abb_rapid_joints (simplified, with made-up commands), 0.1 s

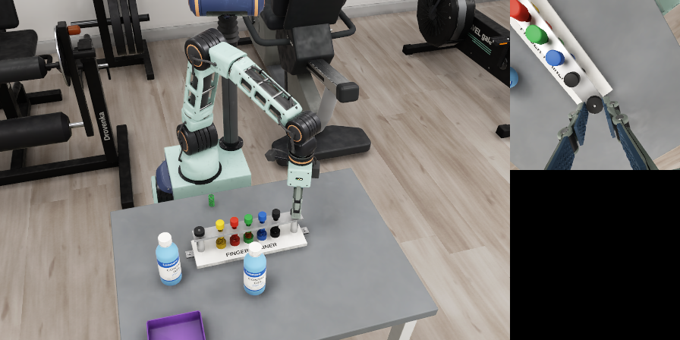R joints -17 9 14 100 -2 71 -37, 408 215 1008, 0 1 -100, -93 37 0, 29. Torso joints 242. Base. Camera 1325 -162 2034, -72 20 -67, 26 97 1
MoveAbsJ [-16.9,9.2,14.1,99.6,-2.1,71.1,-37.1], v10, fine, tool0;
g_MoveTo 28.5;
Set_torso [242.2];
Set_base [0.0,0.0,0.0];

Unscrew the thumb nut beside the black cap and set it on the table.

MoveAbsJ [-14.6,9.6,16.6,99.3,-2.9,71.6,-64.4], v100, fine, tool0;
g_MoveTo 16.9;
Set_base [0.0,-0.1,0.0];
